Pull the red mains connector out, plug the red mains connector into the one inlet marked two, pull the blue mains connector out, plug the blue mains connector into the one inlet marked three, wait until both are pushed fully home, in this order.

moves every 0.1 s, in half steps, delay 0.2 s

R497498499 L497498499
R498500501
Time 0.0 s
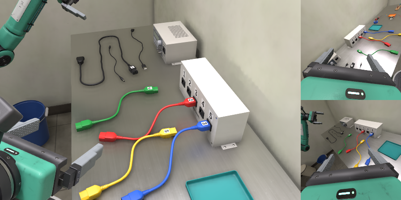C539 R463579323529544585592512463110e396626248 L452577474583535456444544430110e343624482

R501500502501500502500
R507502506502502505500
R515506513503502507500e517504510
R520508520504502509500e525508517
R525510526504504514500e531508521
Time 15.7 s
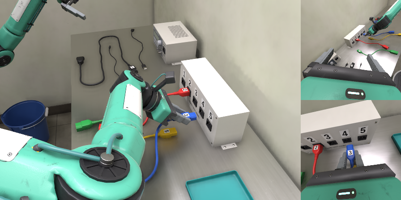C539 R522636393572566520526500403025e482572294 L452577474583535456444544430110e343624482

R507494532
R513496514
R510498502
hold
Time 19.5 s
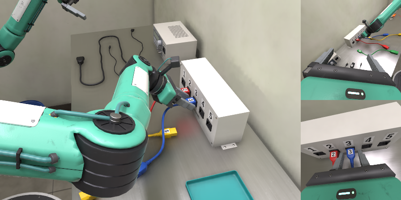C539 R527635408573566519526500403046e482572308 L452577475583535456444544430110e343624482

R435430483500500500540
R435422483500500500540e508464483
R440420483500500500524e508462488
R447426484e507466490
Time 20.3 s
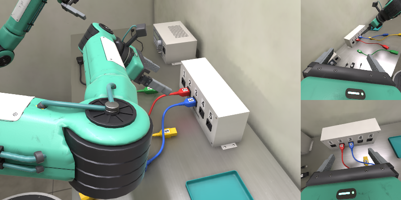C539 R505608403573566520526500403110e485562302 L452577475583535456444544430110e343624482

hold
hold
hold
hold
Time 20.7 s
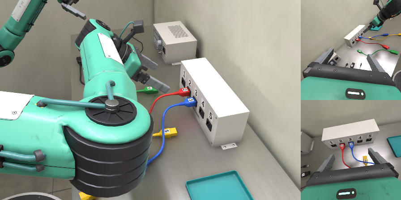C539 R504607402573566520526500403110e485561302 L452577475583535456444544430110e343624482

hold
hold
hold
hold
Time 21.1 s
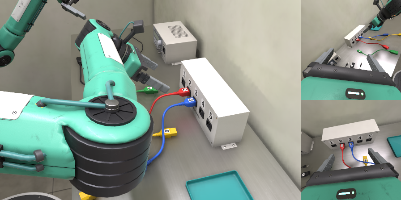C539 R504607402573566520526500403110e485561302 L452577475583535456444544430110e343624482

hold
hold
hold
hold
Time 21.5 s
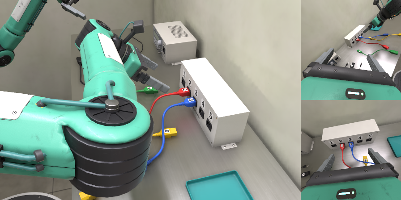C539 R504607402573566520526500403110e485561302 L452577475583535456444544430110e343624482

hold
hold
hold
hold
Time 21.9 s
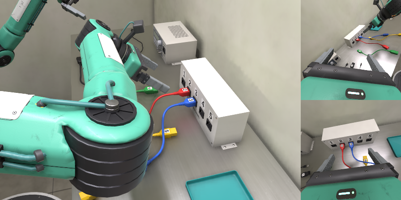C539 R504607402573566520526500403110e485561302 L452577475583535456444544430110e343624482

done
